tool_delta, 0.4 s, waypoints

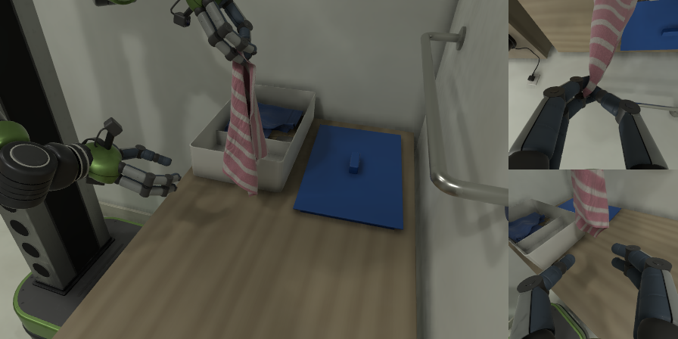R -167 413 570, 85 42 32, 35 0 -94, 53, tips 0 -36 146, 12 34 147, -12 35 146. L -16 204 616, 54 73 -43, 54 9 84, 0, tips 0 -2 143, 12 -5 147, -12 2 144. Base. Camera 574, 0 58 81, 100 1 0

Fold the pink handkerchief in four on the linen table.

R501500500495500503501t500500500i500500500m500500500 L503498501498495470500t500473479i500529482m500519488 B500500500
